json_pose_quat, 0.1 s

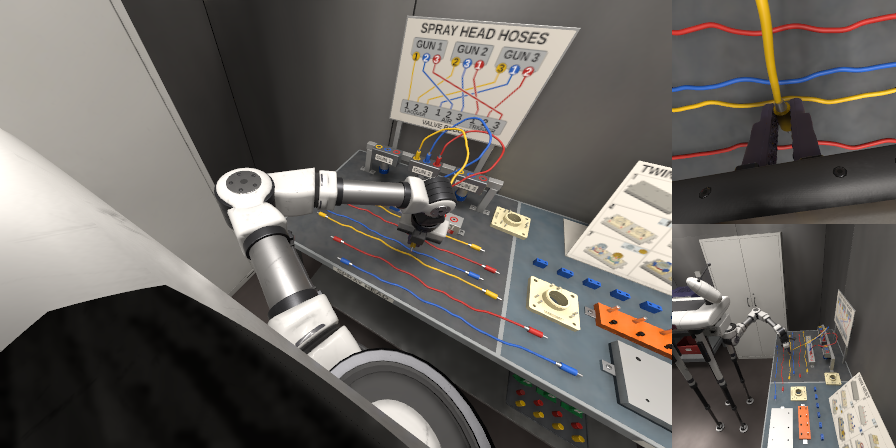R 695 61 76, 26 3 -97, 11 -99 0, 13. Base. Camera 236 42 596, 56 36 -75, 53 -85 0
{"arm": {"position": [0.695, 0.061, 0.076], "rotation": [0.008, -0.990, -0.055, -0.130], "gripper": 0.013}, "base": [0.000, 0.000, 0.000]}

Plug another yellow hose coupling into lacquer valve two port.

{"arm": {"position": [0.717, 0.093, 0.085], "rotation": [0.013, -0.976, -0.057, -0.211], "gripper": 0.000}}
